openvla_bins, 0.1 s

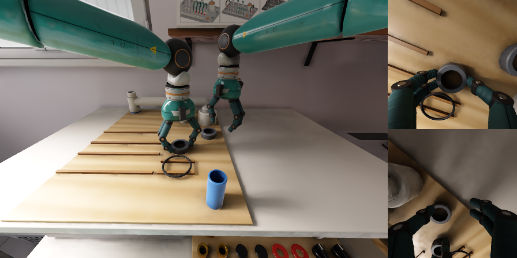R 100 -23 453, 0 87 50, 70 35 -62, 65, tips 0 -42 145, 12 41 147, -12 41 146. L -41 46 402, -1 86 51, 94 -16 29, 49, tips 0 33 145, 12 -34 146, -12 -32 146. Base. Head 0 30. Camera 269, 0 -87 -50

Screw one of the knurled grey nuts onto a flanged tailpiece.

127 128 128 128 128 128 133 128 128 128 128 128 128 128 128 128 128 127 128 128 128 128 69 128 128 128 128 128 128 128 128 128 128 128 128 128 128
